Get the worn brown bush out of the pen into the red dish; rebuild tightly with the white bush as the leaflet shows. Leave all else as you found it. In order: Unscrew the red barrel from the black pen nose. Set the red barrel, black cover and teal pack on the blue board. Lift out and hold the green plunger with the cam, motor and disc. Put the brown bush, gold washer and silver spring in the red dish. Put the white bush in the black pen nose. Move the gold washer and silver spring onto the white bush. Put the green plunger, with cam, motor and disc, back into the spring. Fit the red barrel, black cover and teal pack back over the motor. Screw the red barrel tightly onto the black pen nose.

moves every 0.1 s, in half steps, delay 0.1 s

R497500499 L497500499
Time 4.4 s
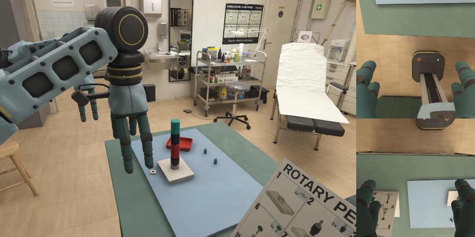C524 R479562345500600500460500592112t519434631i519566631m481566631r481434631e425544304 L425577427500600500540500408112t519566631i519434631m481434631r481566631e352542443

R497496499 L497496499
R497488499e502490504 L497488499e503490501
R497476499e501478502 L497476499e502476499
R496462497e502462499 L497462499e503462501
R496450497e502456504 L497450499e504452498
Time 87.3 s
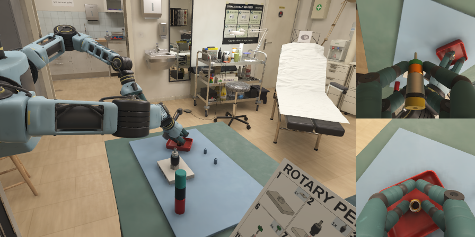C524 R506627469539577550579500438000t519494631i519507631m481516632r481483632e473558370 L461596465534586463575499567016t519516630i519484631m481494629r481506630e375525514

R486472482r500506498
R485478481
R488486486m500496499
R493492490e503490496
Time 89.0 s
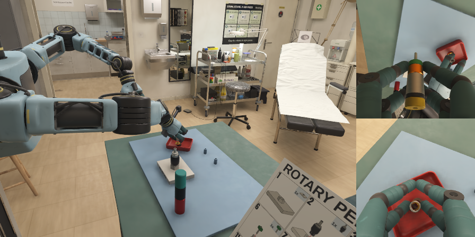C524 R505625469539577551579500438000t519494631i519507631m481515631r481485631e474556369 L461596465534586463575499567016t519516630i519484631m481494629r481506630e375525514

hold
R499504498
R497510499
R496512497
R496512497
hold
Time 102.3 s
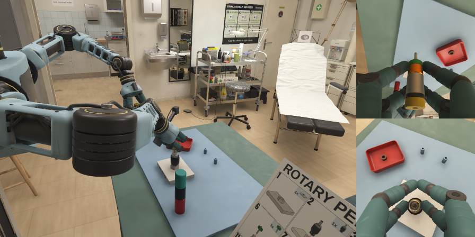C524 R502607423540576551579500438000t519496631i519509631m481515631r481482631e474545321 L462596465534586463575499567016t519516630i519484631m481494629r481506630e375525514

R497516499
R499516498
hold
hold
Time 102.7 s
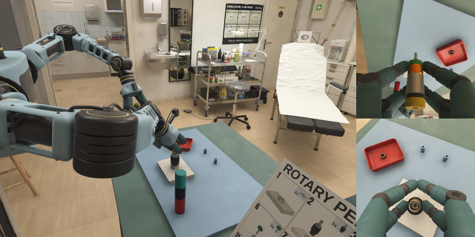C524 R502610423540576551579500438000t519496631i519509631m481515631r481482631e474546321 L462596465534586463575499567016t519516630i519484631m481494629r481506630e375525514

hold
hold
hold
Rt500498500i500500499m500498499r500503499
Rt500489501i500507501m500503500r500499500
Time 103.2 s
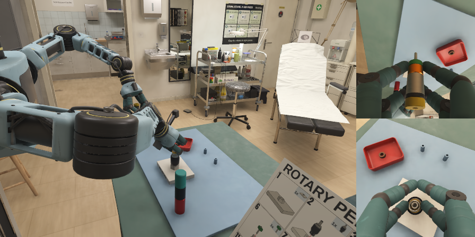C524 R502610422540576551579500438000t519496631i519509631m481515631r481482631e474546321 L461596465534586463575499567016t519516630i519484631m481494629r481506630e375525514

Rt500482500i500513500m500507500r500496500
Rt500484500i500513500m500507500r500496500
Ri500509500r500496500
Ri500504500r500498500
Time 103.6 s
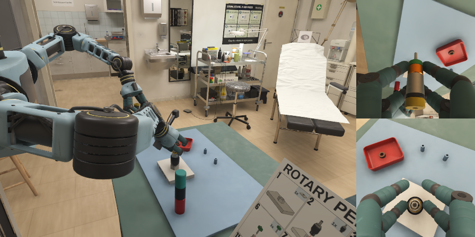C524 R502610422540576551579500438022t519481631i519519631m481520631r481479631e474546321 L462596465534586463575499567016t519516630i519484631m481494629r481506630e375525514

Rm500501500
Rt500498500i500502500m500502500r500498500
R497488499 L504498491
R497472499 L513496482
R497448499495496498500 L529494465
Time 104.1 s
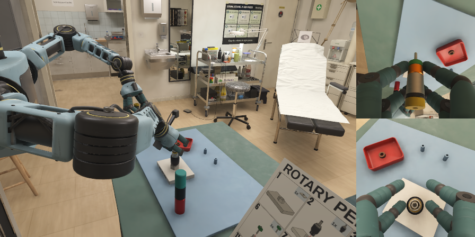C524 R502609422540576551579500438032t519476631i519524631m481524631r481476631e474546321 L462596465534586463575499567016t519516630i519484631m481494629r481506630e376525513

R500428496486488498500e498456501 L543492448501500502500
R503410480470472498500e496440505 L558488429
R505402459453456497500 L569486416
R505416427445444499500 L578486407
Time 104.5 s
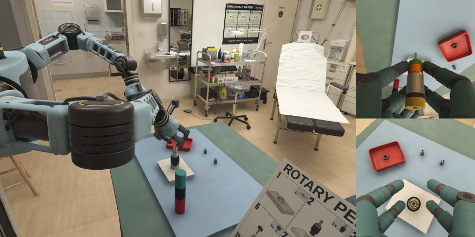C524 R502600421537579548582495444032t519476631i519524631m481524631r481476631e474540320 L468595458533587463575500566016t519516630i519484631m481494629r481506630e384523509

R503440399443438503500 L580486404500500500500
R504468378446438506500 L581486401
R505484368450440508500 L581484401
R506494366455442513500 L581484401502500499500
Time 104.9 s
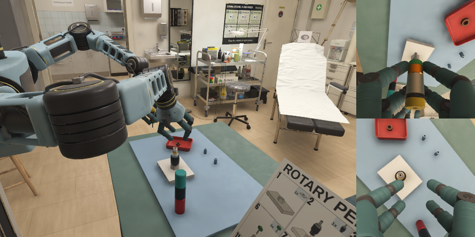C524 R504589404523593529597482482032t519476631i519524631m481524631r481476631e469534313 L484593440532587463575501566016t519516630i519484631m481494629r481506630e404523495

R506498366456442514500 L580486404
R507504376459442517500e482502471 L576496408500498500500
R506512391464444517500 L569510416500498500500
R505520423470456516500 L550526440
